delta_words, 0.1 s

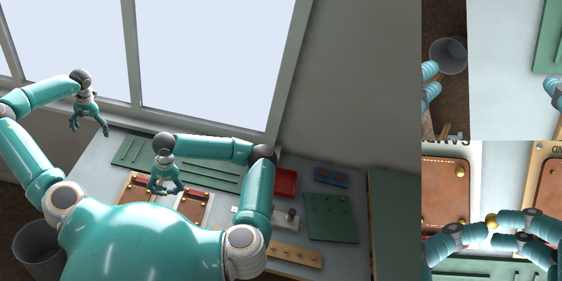R -80 1054 780, 1 100 -1, -99 1 12, 4, tips 0 -12 130, 12 12 132, -12 6 129. L -381 1028 1037, -1 100 1, 97 1 -24, 106, tips 0 62 145, 12 -61 147, -12 -61 147. Base. Camera 1158, 5 71 70, 100 -7 0

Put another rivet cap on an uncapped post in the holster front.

R left 54 near 1 ccw 3 tipleft 1 close 4t500503498i500495498m500500500 L right 0 open 1t500500500i500500500m500500500 B500500500
